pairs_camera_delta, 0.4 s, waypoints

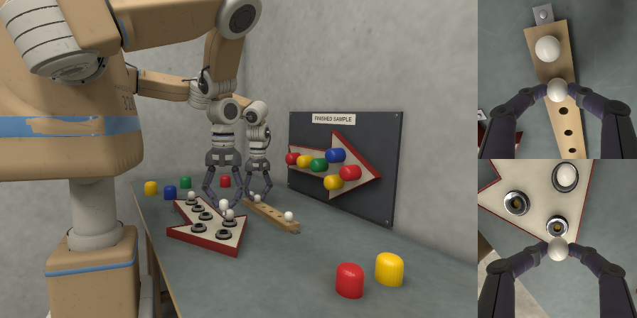R -40 114 760, -1 99 16, 100 1 -5, 20, tips 0 -18 146, 0 19 146. L 67 139 1062, 0 99 16, 96 -4 27, 20, tips 0 19 146, 0 -18 146. Base. Camera 351, 0 -99 -16

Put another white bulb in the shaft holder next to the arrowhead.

R: position x=-2 y=+32 z=+7 grip=-14 thumb thumb_x=+0 thumb_y=+12 thumb_z=-4 index index_x=+0 index_y=-16 index_z=-7 | L: position x=-4 y=-25 z=-8 rotation rx=+0.0 ry=-4.7 rz=-0.8 grip=-15 thumb thumb_x=+0 thumb_y=-11 thumb_z=-4 index index_x=+0 index_y=+14 index_z=-5 | base forward=+0 left=+0 turn_left=-0.1
